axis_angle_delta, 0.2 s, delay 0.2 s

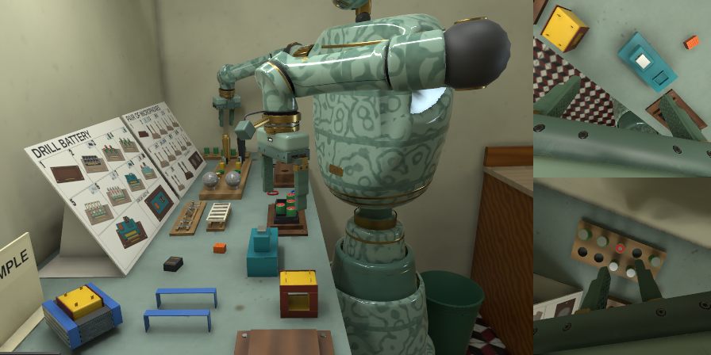R 168 -749 952, 0 -23 -97, -100 -4 1, 35. L 448 219 961, 0 0 -100, 0 -100 0, 110. Base. Camera 789 809 1198, -44 -85 -29, -88 47 -3

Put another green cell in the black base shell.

right position: 0.5 -1.9 -6.2; rotation: -0.30 -0.17 -0.94 3.4
left position: 0.0 0.0 -0.1
base: 0.0 0.0 0.0
